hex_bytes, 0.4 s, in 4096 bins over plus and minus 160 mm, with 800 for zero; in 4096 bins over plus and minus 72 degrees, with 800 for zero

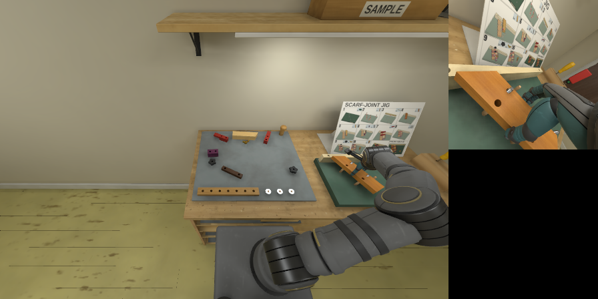R 630 600 390, -1 100 -1, 91 1 42, 51, tips 13 7 105, 20 70 105, 6 71 105. Base. Head 0 49. Camera 1544, 0 75 66, 100 0 0

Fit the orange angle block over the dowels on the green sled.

80380084B8008008008E5800800800800800800800800800800800800800800
